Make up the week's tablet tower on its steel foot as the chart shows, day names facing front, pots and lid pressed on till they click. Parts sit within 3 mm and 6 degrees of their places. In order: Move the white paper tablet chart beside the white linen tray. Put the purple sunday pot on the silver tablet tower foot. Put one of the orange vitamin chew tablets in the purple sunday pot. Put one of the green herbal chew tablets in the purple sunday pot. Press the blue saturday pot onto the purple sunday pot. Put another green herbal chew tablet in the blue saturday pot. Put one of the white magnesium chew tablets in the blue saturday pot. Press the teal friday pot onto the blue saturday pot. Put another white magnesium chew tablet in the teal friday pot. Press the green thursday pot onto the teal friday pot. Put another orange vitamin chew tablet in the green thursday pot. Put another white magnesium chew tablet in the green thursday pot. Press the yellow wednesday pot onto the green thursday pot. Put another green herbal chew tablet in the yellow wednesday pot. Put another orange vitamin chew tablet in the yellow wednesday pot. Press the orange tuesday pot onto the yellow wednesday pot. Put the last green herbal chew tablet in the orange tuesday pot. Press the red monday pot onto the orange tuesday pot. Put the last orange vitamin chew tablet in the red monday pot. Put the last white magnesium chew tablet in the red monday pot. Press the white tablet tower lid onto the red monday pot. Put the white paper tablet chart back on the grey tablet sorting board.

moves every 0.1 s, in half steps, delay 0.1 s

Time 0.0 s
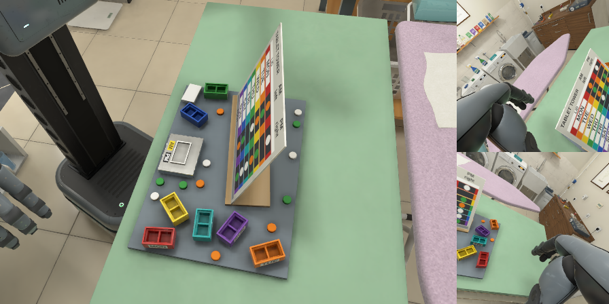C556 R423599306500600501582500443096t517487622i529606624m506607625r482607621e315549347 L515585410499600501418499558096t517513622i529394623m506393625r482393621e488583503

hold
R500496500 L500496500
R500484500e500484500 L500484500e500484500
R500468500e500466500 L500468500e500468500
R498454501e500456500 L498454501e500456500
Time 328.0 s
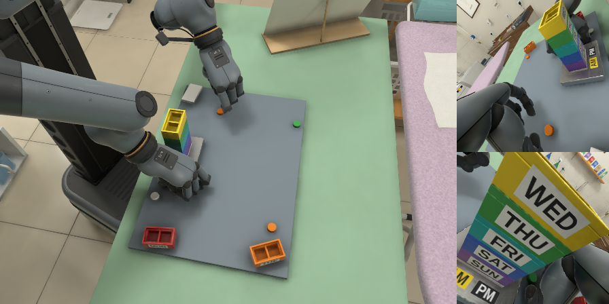C556 R467666343498600491596500472015t517525608i526568609m506544575r487540567e399548322 L488656394508600505453500588015t517476607i526432609m506456575r487459567e468615504

R497510499
hold
hold
R497494499504500500500
R497476499511500498500
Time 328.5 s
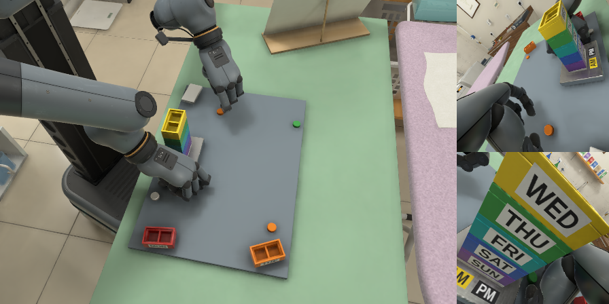C556 R467666343498600491596500472014t517525607i526568608m506544575r487540567e399549321 L488656395508600505453500588015t517476607i526432609m506456575r487459567e468616504

R501452497511500496500
R499436498510500497500
R498444501506500499500e482452506
R501462502
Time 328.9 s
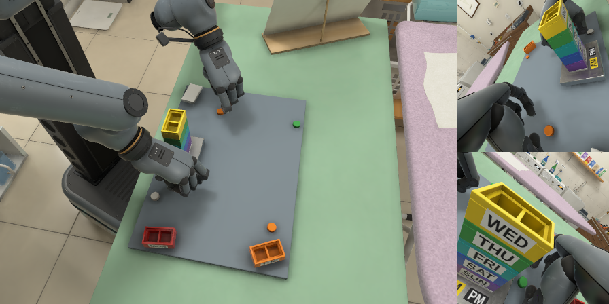C556 R467658342500600499596500471015t517524608i526569609m506544575r487540567e393542320 L488656394508600505453500588015t517476607i526432609m506456575r487459567e468616504

R501484502
R502496499
hold
hold
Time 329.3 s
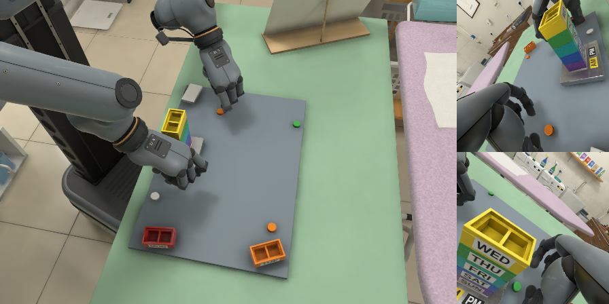C556 R467653343500600500596500471015t517524608i526569609m506544575r487540567e392537321 L489656394508600505453500588015t517476607i526432609m506456575r487459567e468616504

R498516501496500500500
R500534500492500502500
R502548499490500503500
R502552499490500503500
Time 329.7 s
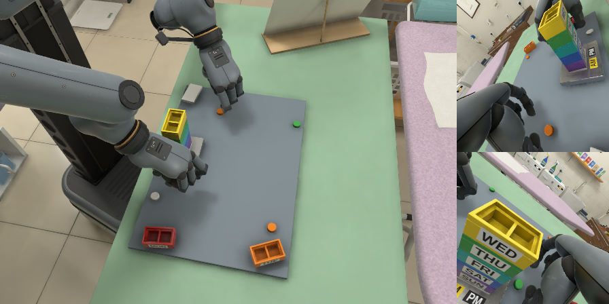C556 R467656342499600497596500471015t517524608i526568609m506544575r487540567e394540321 L488656394508600505453500588015t517476607i526432609m506456575r487459567e468616504

R500544500492500502500
R498530501494500501500
R498518501
R500512500
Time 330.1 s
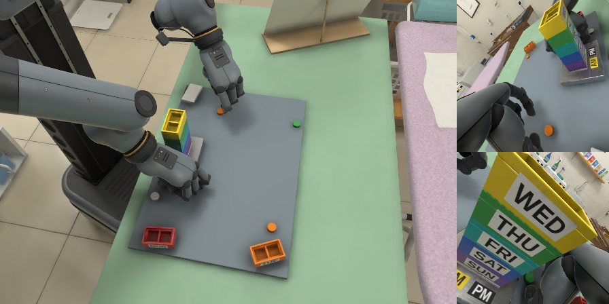C556 R467666342497600491596500472015t517524608i526568609m506544575r487540567e399547322 L489656394508600505453500588015t517476607i526432609m506456575r487459567e468616504

R500510500
hold
hold
R497492499506500499500
